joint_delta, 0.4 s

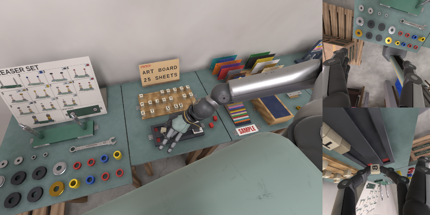R joints 76 71 -116 129 -25 -15 -21, 383 -165 880, 23 52 -82, -87 49 6, 17, tips 0 -21 145, 23 96 135, 0 14 146, -23 97 134. L joints 11 129 -4 127 -71 35 -143, 346 443 1177, 0 0 -100, 0 -100 0, 126, tips 0 76 145, 23 -74 147, 0 -74 147, -23 -74 147. Torso joints 800. Base. Head -23 56. Camera 118 -28 1514, 51 -22 -83, -39 -92 0

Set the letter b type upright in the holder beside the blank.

R569408523490316498625485t500511496i500488507m500486494r500491506 B500500500 E501500
